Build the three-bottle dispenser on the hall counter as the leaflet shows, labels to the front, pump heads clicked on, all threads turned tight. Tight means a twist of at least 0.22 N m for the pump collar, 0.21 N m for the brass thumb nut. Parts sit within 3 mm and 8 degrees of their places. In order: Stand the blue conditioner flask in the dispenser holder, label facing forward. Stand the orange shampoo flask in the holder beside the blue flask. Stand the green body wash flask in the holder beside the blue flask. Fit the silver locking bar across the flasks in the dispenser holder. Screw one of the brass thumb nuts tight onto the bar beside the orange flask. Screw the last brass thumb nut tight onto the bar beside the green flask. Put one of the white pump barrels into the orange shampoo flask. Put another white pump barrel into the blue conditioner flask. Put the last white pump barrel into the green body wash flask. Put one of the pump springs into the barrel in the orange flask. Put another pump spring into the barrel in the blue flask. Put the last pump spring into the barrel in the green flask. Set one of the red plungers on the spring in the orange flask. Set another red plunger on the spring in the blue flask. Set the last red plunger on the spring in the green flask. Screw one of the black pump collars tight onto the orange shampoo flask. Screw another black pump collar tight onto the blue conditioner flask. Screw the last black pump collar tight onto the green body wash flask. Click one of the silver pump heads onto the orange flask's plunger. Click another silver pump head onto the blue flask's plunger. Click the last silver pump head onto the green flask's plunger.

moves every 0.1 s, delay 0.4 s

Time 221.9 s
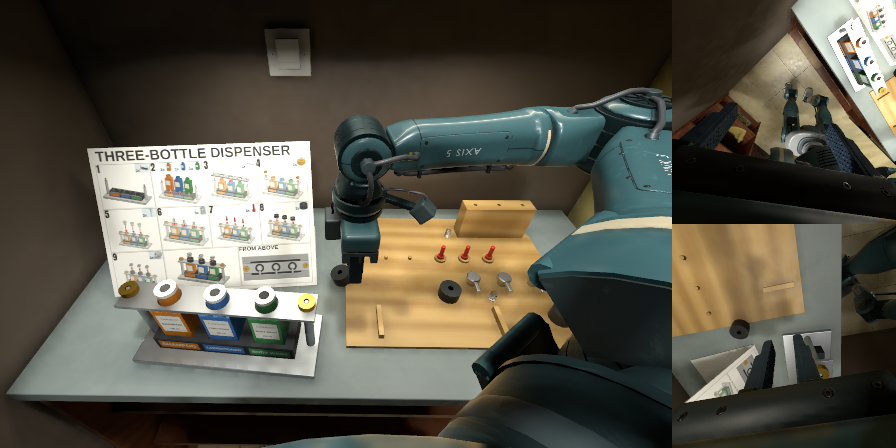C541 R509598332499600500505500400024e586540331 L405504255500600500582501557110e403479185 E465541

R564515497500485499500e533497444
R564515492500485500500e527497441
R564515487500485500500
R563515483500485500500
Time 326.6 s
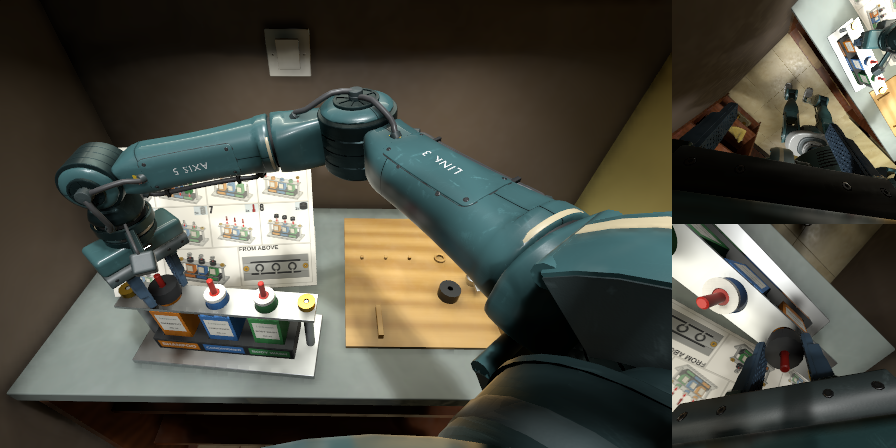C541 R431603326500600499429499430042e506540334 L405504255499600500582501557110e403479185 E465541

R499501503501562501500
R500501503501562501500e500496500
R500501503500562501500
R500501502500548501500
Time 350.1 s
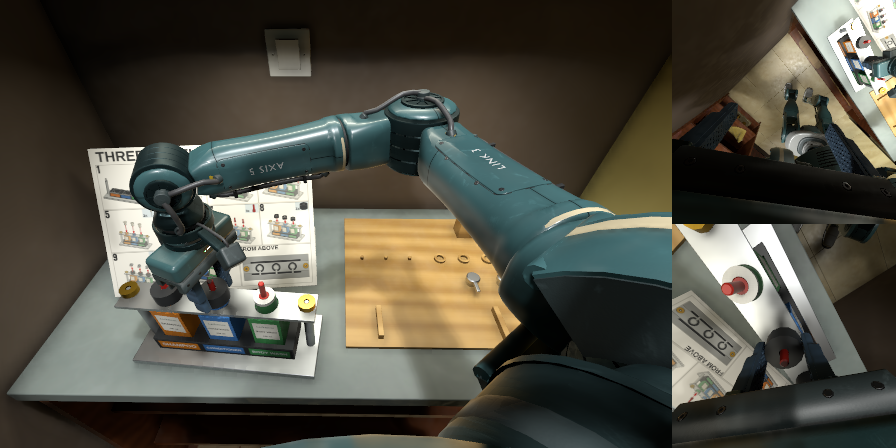C541 R452602323499600500454500411042e525543341 L405505255500600499582501557110e403479185 E465541

R500502500499550500500
R500502500499549500500
R500501499500549500500
R501501499500549500500
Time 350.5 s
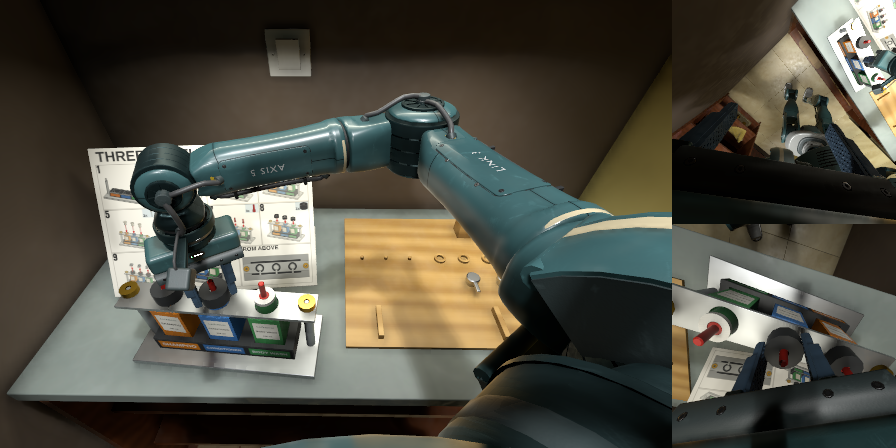C541 R452602323499600500404499471042e526545341 L405505255500600499582501557110e403479185 E465541

R500501499499550500500
R500501500499539500500
R500501500499520500500
hold
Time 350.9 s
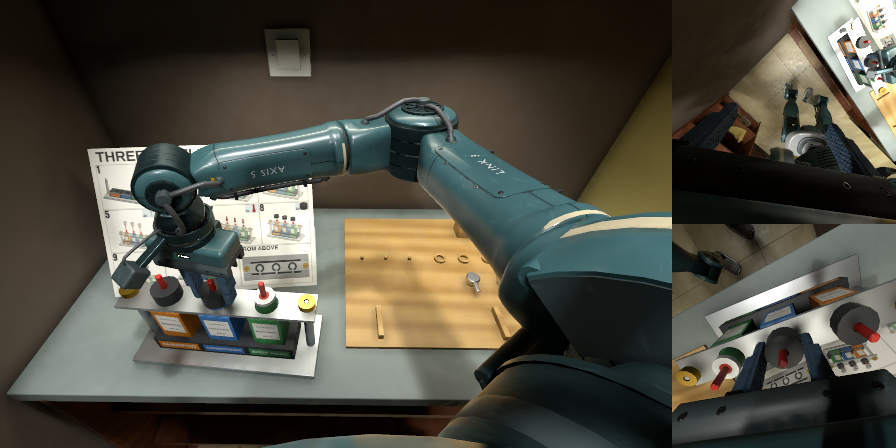C541 R452602323499600500408499540042e526546341 L405505255500600499582501557110e403479185 E465541

hold
R500501499500500500510
hold
hold
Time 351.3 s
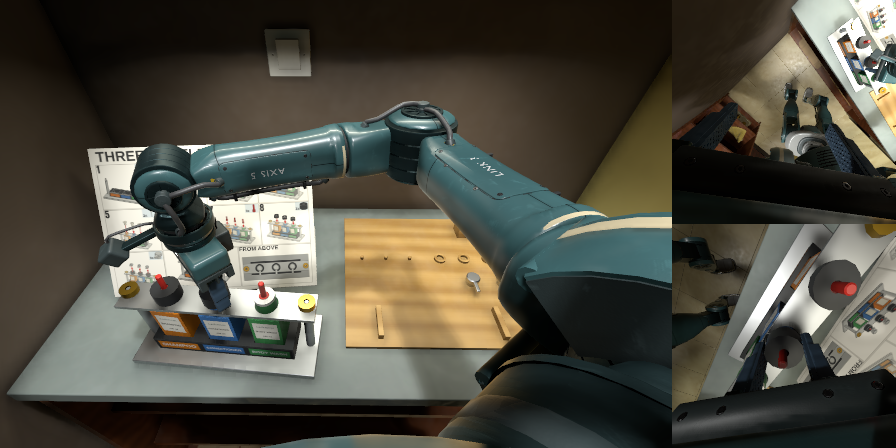C541 R452602323499600500434500575042e526547341 L405505255500600499582501557110e403479185 E465541

hold
R500500500500496500500
R500500501500475500500
R500500501500453500500
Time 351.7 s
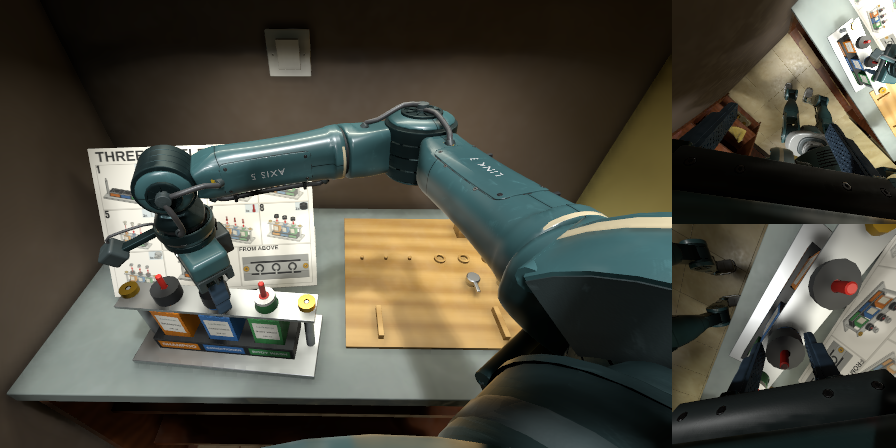C541 R452602323499600500434500575052e526547341 L405505255500600499582501557110e403479185 E465541

R500499500500441500500
R500499500500439500500
R500500500500439500500
R500500500501440500500
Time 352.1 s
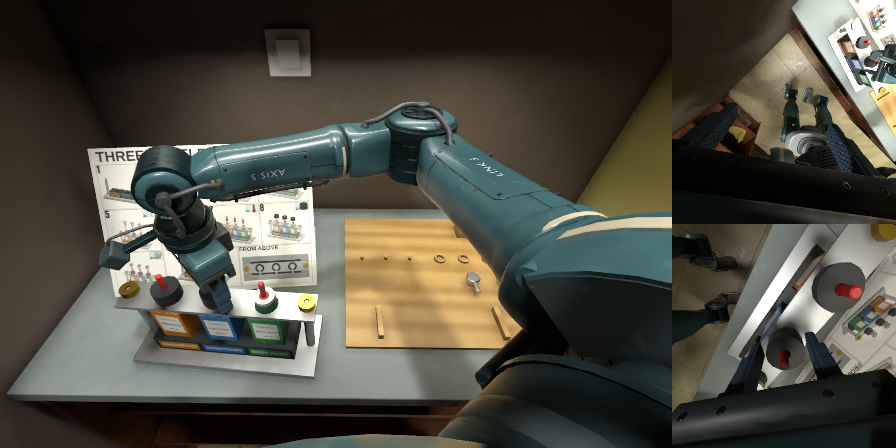C541 R452602323499600500419500559052e526546341 L405505255500600499582501557110e403479185 E465541

R500500500501439500500
R500500500500438500500
R500500500500438499500
R500500501500439500500
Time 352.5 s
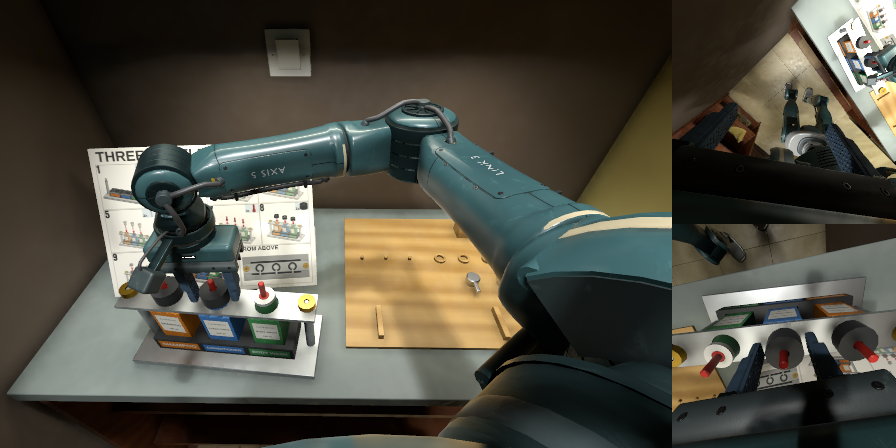C541 R452602323499600499403499477052e526546341 L405505255500600499582501557110e403479185 E465541

R500500500500439500500
R500500500500439500500e499496500
R500500500500438500500
R500500500500439500500
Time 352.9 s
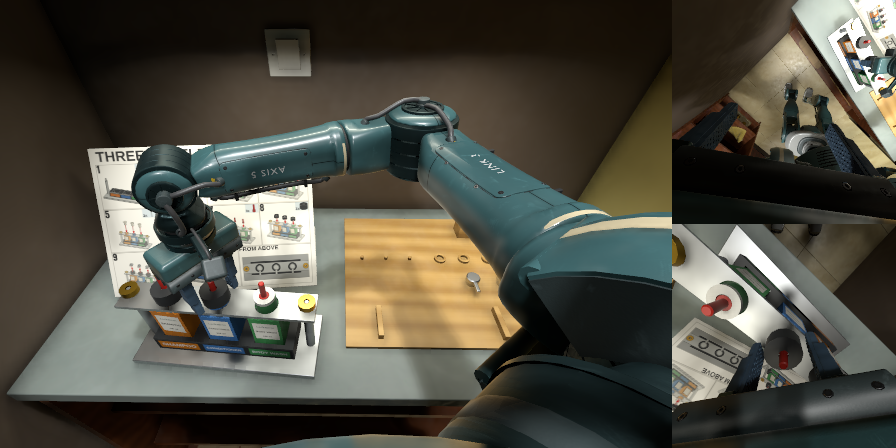C541 R452602323499600500446499416052e526545341 L405505255500600499582501557110e403479185 E465541

R500500500500439500500
R500500500500438500500
R500500500500438500500
R500500500501440500500
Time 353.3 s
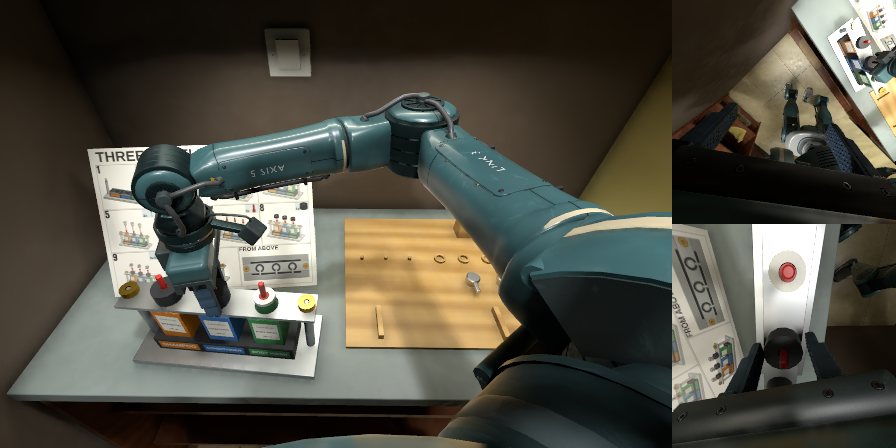C541 R452602323499600500530500405052e526544341 L405505255500600499582501557110e403479185 E465541

R500500500501438500500
R500500500500439499500
R500500500500439499500
R500500500500439500500
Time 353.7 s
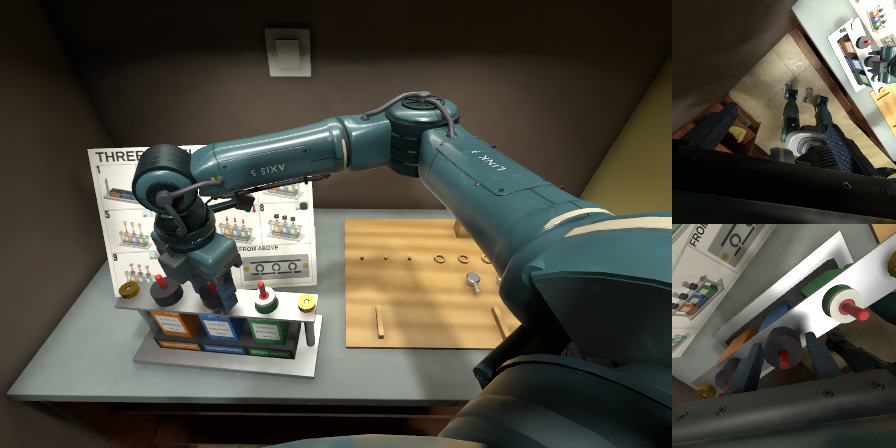C541 R452602323499600499596501472052e526543341 L405505255500600499582501557110e403479185 E465541

R500500500500439500500
R500500500500443500484
R500500500500464500500
R500500500500486500500
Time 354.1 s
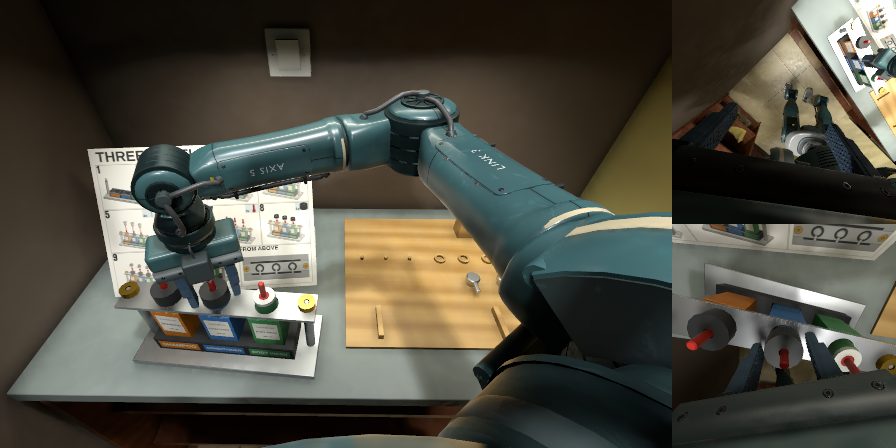C541 R452602323499600500583501556052e526543341 L405505255500600499582501557110e403479185 E465541

hold
R500500500500504500500
R500500500500523500500e499496500
R500500500500544500500
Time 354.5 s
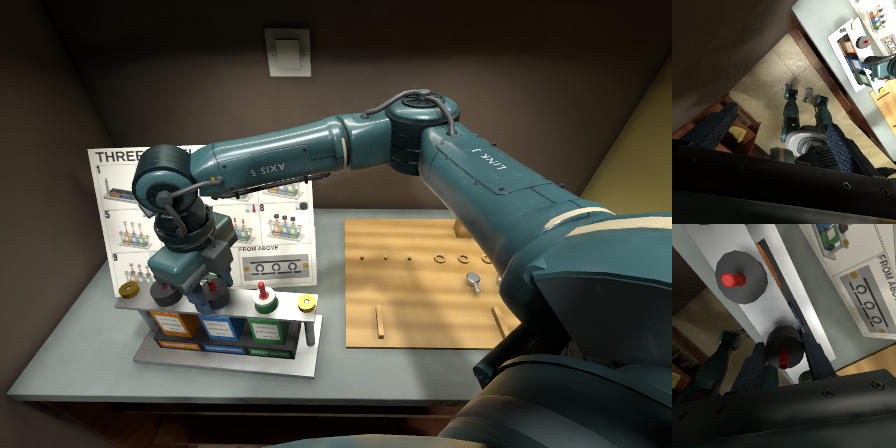C541 R452602323499600499533501594043e526543341 L405505255500600499582501557110e403479185 E465541

R500500500500555500500
R500500499500557500500
R500501499500557500500
R500501500499557500500
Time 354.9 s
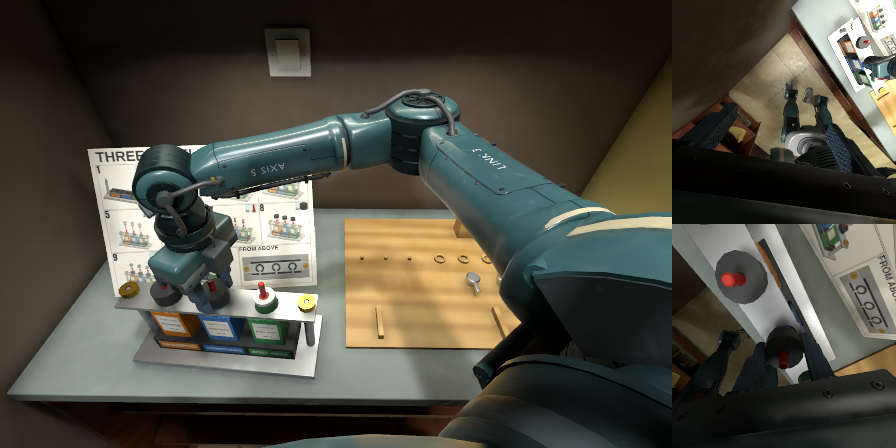C541 R452602323499600500551501586042e526542341 L405505255500600499582501557110e403479185 E465541

R501501500499558500500
R501501500499559500500
R501500499499558500500
R501501499499558500500
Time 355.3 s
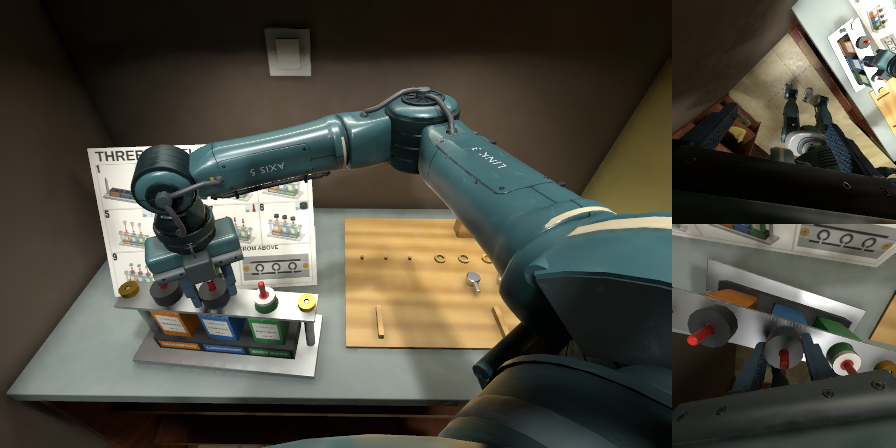C541 R451602323499600500597501523042e525543341 L405504255500600499582501557110e403479185 E465541

R500501499500558500500e500499500
R500501500500558500500
R500501500499557500500
R500501500499558500500
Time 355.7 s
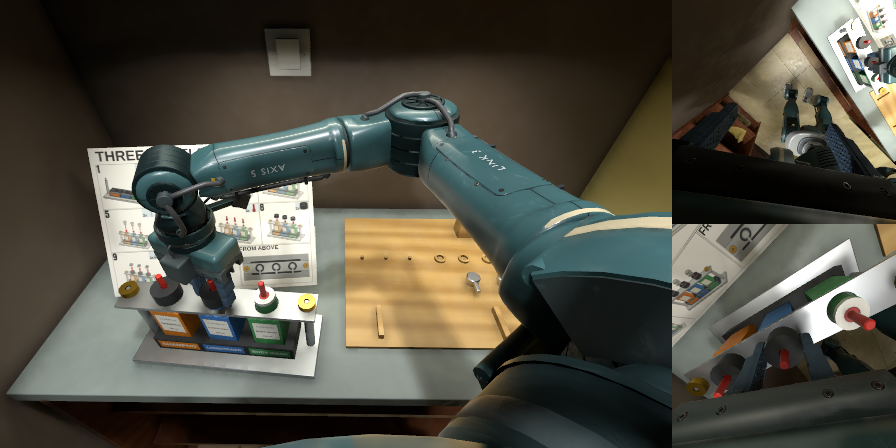C541 R452602323499600500582501443042e526544341 L405505255500600499582501557110e403479185 E465541

R500501499499558500500
R500501499500557500500
R500501499500557500500e500500500
R500501499499558501500
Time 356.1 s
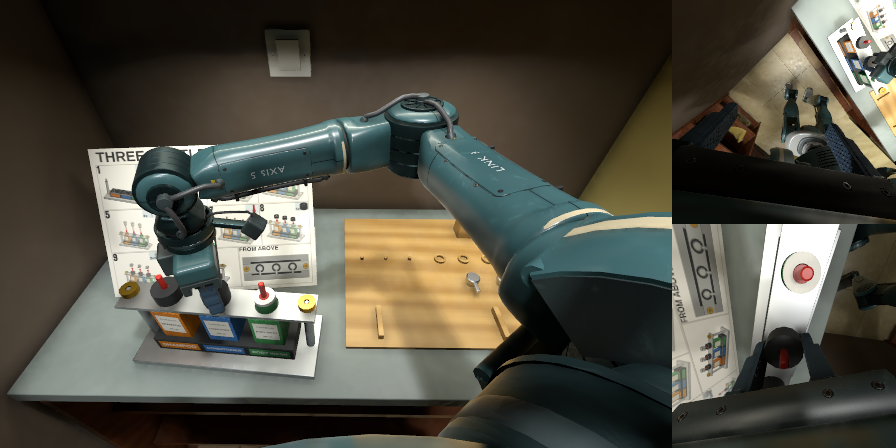C541 R452603323499600500525500403042e526544341 L405505255500600499582501557110e403479185 E465541

R500501499499558501500
R500501499500557500500
R500501499500557500500
R500501499500558501500
